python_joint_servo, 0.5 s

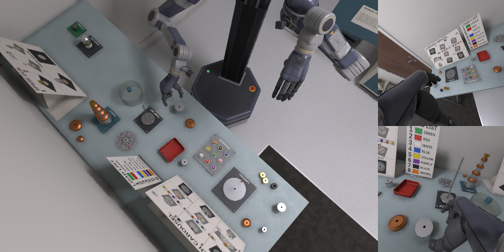R joints 55 45 -88 110 13 -79 89, 516 -158 73, 23 33 -92, 83 -56 0, 47, tips 15 4 125, 15 89 126, 6 43 75, -10 40 66, -21 39 60. L joints 55 98 -37 104 81 -115 43, 427 248 411, 0 0 -100, -100 0 0, 96, tips 15 12 123, 21 -106 124, 4 -106 125, -13 -107 122, -28 -104 102. Torso joints 599. Base. Camera 1000 146 1300, -30 -14 -94, -41 91 0
right.servo_j([0.968, 0.780, -1.535, 1.916, 0.221, -1.371, 1.545])
right.gripper.move(0.047)
right.move_thumb(0.015, 0.004, 0.125)
right.move_index(0.015, 0.089, 0.126)
right.move_middle(0.006, 0.043, 0.075)
right.move_ring(-0.010, 0.040, 0.066)
right.move_little(-0.021, 0.039, 0.060)
left.servo_j([0.955, 1.707, -0.638, 1.818, 1.420, -2.012, 0.752])
left.gripper.move(0.096)
left.move_thumb(0.015, 0.012, 0.123)
left.move_index(0.021, -0.106, 0.124)
left.move_middle(0.004, -0.106, 0.125)
left.move_ring(-0.013, -0.107, 0.122)
left.move_little(-0.028, -0.104, 0.102)
torso.move(0.599)
base.move(0.000, 0.000, 0.000)

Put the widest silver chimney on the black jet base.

right.servo_j([0.847, 0.804, -1.496, 1.862, 0.244, -1.349, 1.546])
right.move_index(0.015, 0.090, 0.126)
right.move_little(-0.020, 0.039, 0.060)
left.servo_j([0.955, 1.710, -0.635, 1.816, 1.422, -2.014, 0.752])
torso.move(0.598)
